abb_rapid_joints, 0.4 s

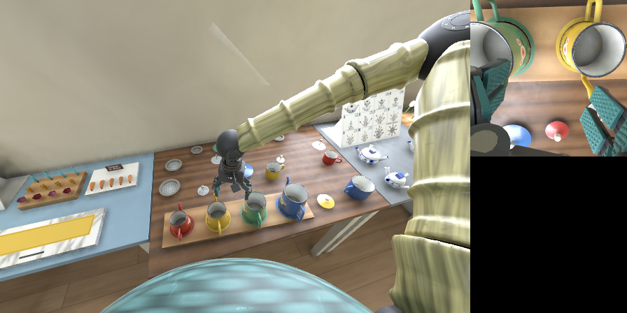R joints 118 26 58 131 -81 -60 -76, 501 -4 930, 0 0 -100, 15 99 0, 96. Torso joints 639. Base. Camera 132 -3 1489, 70 -2 -71, -3 -100 0
MoveAbsJ [118.0,26.4,58.0,130.8,-81.3,-60.3,-76.1], vmax, fine, tool0;
g_MoveTo 95.8;
Set_torso [638.8];
Set_base [0.0,0.0,0.0];

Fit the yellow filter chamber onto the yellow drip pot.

MoveAbsJ [119.1,32.8,54.5,127.7,-80.4,-61.2,-68.7], vmax, fine, tool0;
